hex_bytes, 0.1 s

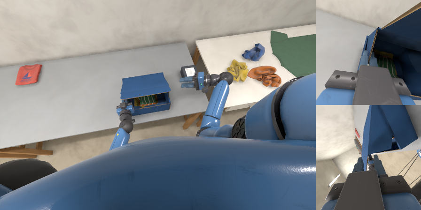R 147 641 425, -90 40 17, 35 90 -27, 33. L -215 748 374, -20 32 92, 97 -9 24, 7. Base. Camera 1734, 0 92 40, 100 0 0

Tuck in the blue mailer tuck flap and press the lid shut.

79A7ED81484E77789AA59800800800800800800F21800800800
